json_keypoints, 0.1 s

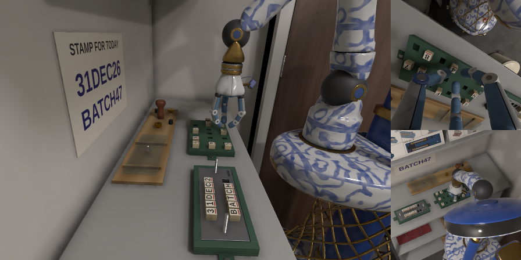R 383 -17 62, 1 1 -100, -1 100 1, 22, tips 0 -19 147, 17 10 146, -17 9 146. Base. Camera 492 611 307, -3 -91 -40, -100 0 5
{"arm": {"points": [382.3, -18.2, 181.6, 383.4, -38.5, 61.4, 383.1, 4.0, 61.7], "thumb": [0.0, -19.2, 146.6], "index": [16.8, 9.7, 146.1], "middle": [-16.7, 9.3, 146.4]}, "base": [0.0, 0.0, 0.000]}

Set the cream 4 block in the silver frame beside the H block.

{"arm": {"points": [382.2, -19.5, 170.3, 383.1, -41.2, 50.4, 382.8, 2.3, 50.3], "thumb": [0.0, -19.5, 146.7], "index": [17.4, 10.1, 146.3], "middle": [-17.4, 9.7, 146.7]}, "base": [0.1, -0.1, 0.000]}
